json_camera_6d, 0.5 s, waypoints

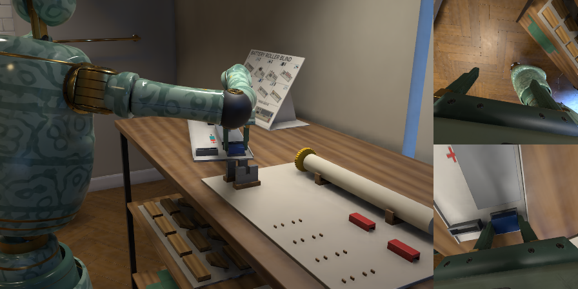R 59 6 1356, 1 95 30, 100 -3 9, 49. L -628 -164 1604, 1 95 30, 81 17 -56, 110. Base. Camera 442, -1 -95 -30
{"right": {"position": [0.059, 0.006, 1.356], "rotation": [-0.098, -0.299, 0.949, 0.995, -0.035, 0.092], "gripper": 0.049}, "left": {"position": [-0.628, -0.164, 1.604], "rotation": [0.589, -0.244, 0.770, 0.808, 0.170, -0.565], "gripper": 0.110}, "base": [0.000, 0.000, 0.000]}

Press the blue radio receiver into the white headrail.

{"right": {"position": [0.059, 0.009, 1.357], "rotation": [-0.098, -0.298, 0.950, 0.995, -0.035, 0.091], "gripper": 0.037}, "left": {"position": [-0.628, -0.165, 1.604], "rotation": [0.589, -0.244, 0.770, 0.808, 0.169, -0.564], "gripper": 0.110}, "base": [0.000, 0.000, 0.000]}
